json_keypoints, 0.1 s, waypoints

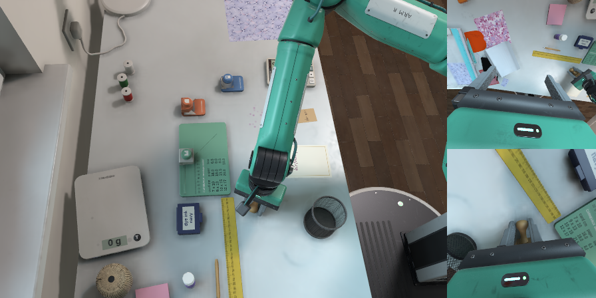R 564 -72 759, 8 15 -99, 89 -45 0, 29. L 638 273 1059, 0 0 -100, 0 -100 0, 110. Camera 687 216 1694, -5 -44 -90, -100 6 3
{"right": {"points": [554.4, -89.9, 877.8, 541.9, -60.8, 759.5, 585.4, -83.0, 759.5]}, "left": {"points": [637.9, 272.9, 1178.9, 637.7, 207.8, 1058.9, 637.6, 337.8, 1058.9]}}

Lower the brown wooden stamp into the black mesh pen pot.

{"right": {"points": [554.2, -90.7, 877.4, 541.6, -61.3, 759.2, 585.0, -83.5, 759.1]}, "left": {"points": [638.1, 273.7, 1178.6, 638.0, 208.6, 1058.6, 637.9, 338.6, 1058.5]}}
